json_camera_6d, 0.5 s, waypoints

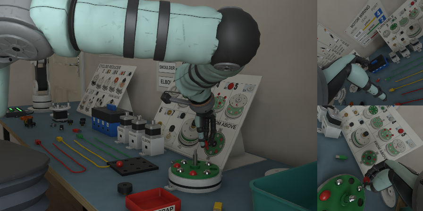R 123 98 914, -1 99 15, 54 -13 83, 12, tips 13 27 104, 20 53 106, 5 51 105. L -337 -212 1157, 0 99 15, -64 11 -76, 81, tips 13 10 103, 18 -89 104, 3 -90 105. Base. Camera 339, 0 -99 -16
{"right": {"position": [0.123, 0.098, 0.914], "rotation": [-0.839, -0.089, 0.538, 0.545, -0.127, 0.829], "gripper": 0.012, "thumb": [0.013, 0.027, 0.104], "index": [0.020, 0.053, 0.106], "middle": [0.005, 0.051, 0.105]}, "left": {"position": [-0.337, -0.212, 1.157], "rotation": [0.765, 0.101, -0.636, -0.644, 0.114, -0.756], "gripper": 0.081, "thumb": [0.013, 0.010, 0.103], "index": [0.018, -0.089, 0.104], "middle": [0.003, -0.090, 0.105]}, "base": [0.000, 0.000, 0.000]}

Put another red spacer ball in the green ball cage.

{"right": {"position": [0.141, 0.149, 0.875], "rotation": [-0.777, -0.100, 0.622, 0.630, -0.120, 0.767], "gripper": 0.000, "thumb": [0.013, 0.034, 0.102], "index": [0.019, 0.048, 0.104], "middle": [0.005, 0.048, 0.104]}, "left": {"position": [-0.337, -0.212, 1.156], "rotation": [0.765, 0.101, -0.636, -0.644, 0.114, -0.757], "gripper": 0.081, "thumb": [0.013, 0.010, 0.103], "index": [0.018, -0.089, 0.104], "middle": [0.003, -0.090, 0.105]}, "base": [0.000, 0.000, 0.000]}
